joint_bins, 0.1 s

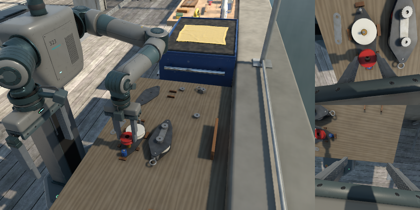R joints -2 116 7 123 -65 80 -147, 410 -470 262, 0 0 -100, 0 -100 0, 128. L joints 84 -6 -92 93 -96 89 12, 469 -179 62, 0 0 -100, 100 5 0, 56. Torso joints 712. Base. Camera 834 -784 739, -28 75 -60, 95 32 -4

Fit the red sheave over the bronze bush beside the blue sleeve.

128 128 128 128 128 128 128 255 126 128 127 127 126 127 127 92 128 128 128 128
